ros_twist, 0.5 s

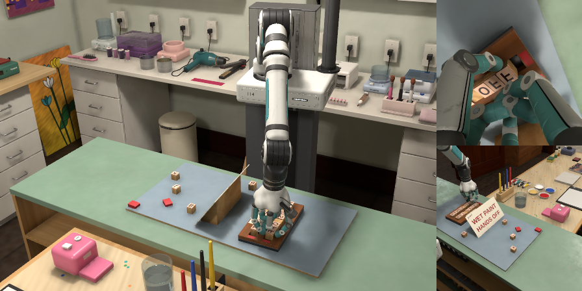R 674 172 47, 2 -7 -100, -10 -99 7, 22, tips 0 -27 147, -14 4 118, 9 13 148, -7 13 148, 20 7 91. Base. Camera 1795 496 927, -82 -34 -46, -37 93 -4

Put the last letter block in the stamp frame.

twist: {linear: {x: 0.000, y: 0.000, z: 0.000}, angular: {x: 0.00, y: 0.00, z: 0.00}}
gripper: {position: 0.029}
thumb: {thumb_x: 0.000, thumb_y: -0.013, thumb_z: -0.001}
index: {index_x: 0.000, index_y: 0.000, index_z: 0.000}
middle: {middle_x: -0.001, middle_y: 0.002, middle_z: -0.002}
ring: {ring_x: 0.000, ring_y: -0.001, ring_z: 0.000}
little: {little_x: 0.000, little_y: 0.000, little_z: 0.000}
cmd_vel: {linear: {x: 0.000, y: 0.000}, angular: {z: 0.000}}
